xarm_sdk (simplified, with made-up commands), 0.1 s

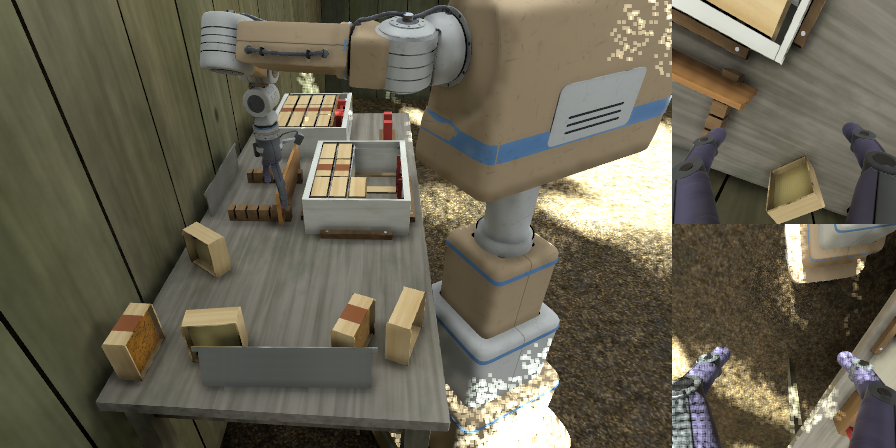R 339 -313 236, 0 0 -100, 16 99 0, 111, tips 0 -64 146, 0 64 146. L 373 419 166, -1 0 -100, -100 2 1, 121, tips 0 69 146, 0 -69 147. Base. Camera -554 661 728, 74 -33 -58, -43 -90 -4
right.set_servo_cartesian([339.2, -313.1, 236.2, 179.9, 0.1, 170.6])
right.set_gripper_position(751)
right.move_thumb(0.0, -64.1, 146.5)
right.move_index(0.0, 64.0, 146.3)
left.set_servo_cartesian([372.6, 418.8, 166.4, 179.5, -0.3, -91.0])
left.set_gripper_position(818)
left.move_thumb(0.0, 69.0, 146.2)
left.move_index(0.0, -68.9, 146.8)
base.move(0.0, 0.0, 0.0)

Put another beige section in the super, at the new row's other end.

right.set_servo_cartesian([339.0, -313.0, 236.2, 179.8, 0.0, 170.6])
right.set_gripper_position(749)
right.move_thumb(0.0, -64.0, 146.5)
right.move_index(0.0, 63.7, 146.3)
left.set_servo_cartesian([369.9, 474.4, 165.8, 179.8, 0.0, -83.6])
left.set_gripper_position(819)
left.move_thumb(0.0, 69.4, 146.2)
left.move_index(0.0, -68.8, 146.9)
